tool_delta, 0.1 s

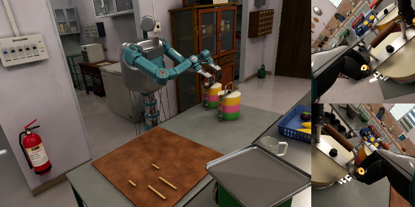R 332 514 1472, 0 100 0, 80 1 -60, 17, tips 15 30 124, 24 63 125, 6 61 125. L 447 513 1635, 0 100 1, -80 0 60, 17, tips 17 -31 124, 24 -62 125, 7 -64 125. Base. Camera 714, -4 38 92, 99 11 0

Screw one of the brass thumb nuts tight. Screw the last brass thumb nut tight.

R501501499500500557486t502513497i499494498m500495498 L499499500501501557485t500486495i499506498m499506498 B500500500
